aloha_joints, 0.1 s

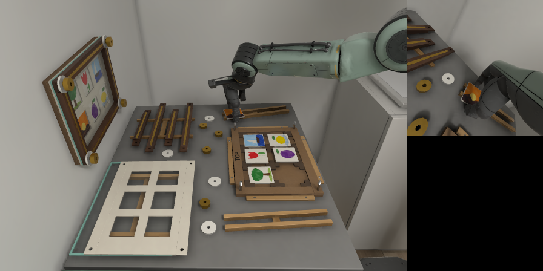R joints 37 31 48 -35 -57 57, 554 -472 804, -6 -3 -100, 13 -99 2, 35, tips 20 18 149, 20 93 150, 8 52 85, -13 49 75. Torso joints 747. Base. Camera 644 369 1306, 1 -81 -58, -100 1 -4
[0.651, 0.541, 0.841, -0.604, -1.000, 1.000, 0.31, 0.020, 0.018, 0.149, 0.020, 0.093, 0.150, 0.008, 0.052, 0.085, -0.013, 0.049, 0.075, 0.747, 0.000, 0.000, 0.000]

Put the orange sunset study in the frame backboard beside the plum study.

[0.651, 0.541, 0.841, -0.604, -1.000, 1.000, 0.18, 0.020, 0.023, 0.148, 0.020, 0.089, 0.149, 0.008, 0.052, 0.081, -0.013, 0.050, 0.072, 0.747, 0.000, 0.000, 0.000]
